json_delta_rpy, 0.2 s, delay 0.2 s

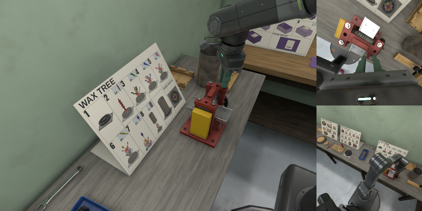R 448 -226 198, 0 0 -100, 58 -81 0, 20. Camera 326 355 626, 42 -59 -69, -84 -54 -5

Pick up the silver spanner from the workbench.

{"arm": {"position": {"x": 15.3, "y": 43.9, "z": 0.4}, "rotation": {"roll": -0.2, "pitch": -1.6, "yaw": 2.6}, "grip": 0.00}}
